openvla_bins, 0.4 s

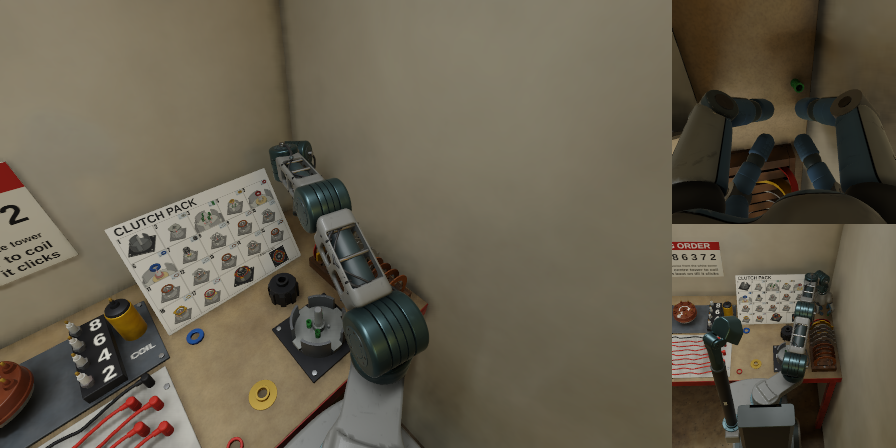R -63 -16 1000, 17 68 72, 98 -8 -16, 38, tips 0 -28 157, 29 0 158, 0 30 158, -29 0 158. Base. Camera 1569, 0 -77 -64

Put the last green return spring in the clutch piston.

127 131 134 128 128 128 58 128 127 129 128 128 129 128 128 129 128 128 129 128 128 128
